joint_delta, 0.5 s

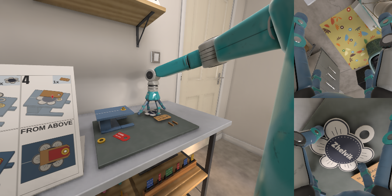R joints 69 70 -81 67 99 -73 -155, 523 -502 844, 0 0 -100, -96 26 0, 79, tips 0 -46 123, 91 0 113, 0 47 123, -91 0 113. L joints 91 80 -51 122 -60 106 -21, 335 278 1127, 0 -1 -100, 0 -100 1, 126, tips 0 73 123, 73 0 123, 0 -73 123, -73 0 123. Torso joints 413. Base. Head -46 13. Camera 142 -67 1061, 68 -70 -22, -71 -70 0

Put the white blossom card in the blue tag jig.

R524510475509515502502483t500503500i502500498m500495500r498500498 L503500501497503503500500 T498 B500500500
